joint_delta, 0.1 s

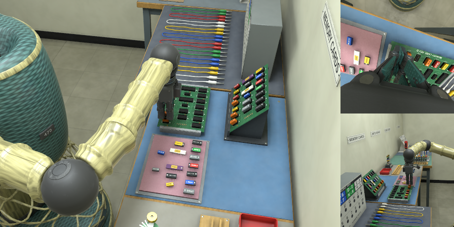R joints 104 3 94 106 104 90 -100, 490 266 60, 0 0 -100, -41 91 0, 0. Torso joints 469. Camera 989 -457 911, -40 60 -69, 83 55 0

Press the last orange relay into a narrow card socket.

R497500496502496497501500
